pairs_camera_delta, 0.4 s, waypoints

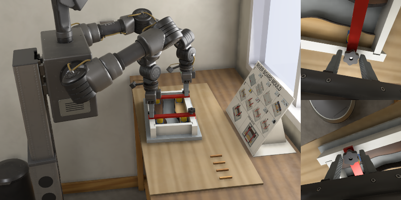R 7 57 1905, 4 89 45, 6 -46 89, 42. L 181 -44 2088, 4 89 45, -1 -45 89, 42. Base. Camera 1904, -4 -89 -45

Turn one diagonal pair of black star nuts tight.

R: position x=+1 y=+0 z=+0 grip=-42 | L: position x=+0 y=+0 z=+0 rotation rx=+0.0 ry=+0.1 rz=+0.1 grip=-42 | base forward=+0 left=+0 turn_left=+0.0
